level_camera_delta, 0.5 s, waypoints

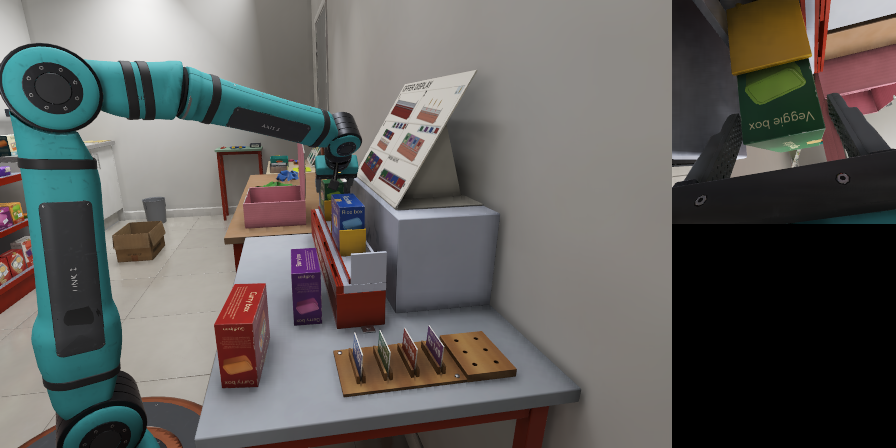R -12 217 1075, -11 71 70, -99 0 -15, 76. Camera 399, 0 29 96, 100 2 0

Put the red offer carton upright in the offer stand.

R499447423499514513500
